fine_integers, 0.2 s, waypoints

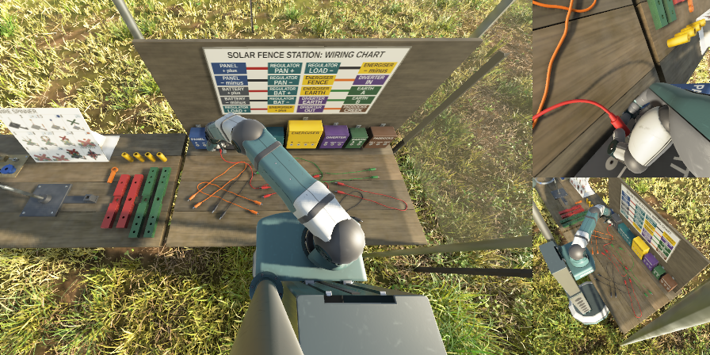R 593 427 63, 39 -37 -84, -2 91 -41, 1, tips 18 35 105, 18 58 107, 6 45 62. Base. Head 0 64. Camera 2 173 899, 44 0 -90, 0 -100 0
59293,42699,6283,-1464,26953,-5725,136,1760,3521,10509,1838,5824,10707,648,4489,6208,0,0,0,12,11158

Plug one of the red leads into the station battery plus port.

59650,42779,6523,-1451,26936,-5724,0,1874,4460,10067,2041,4934,10191,646,4487,6217,0,0,2,12,11157
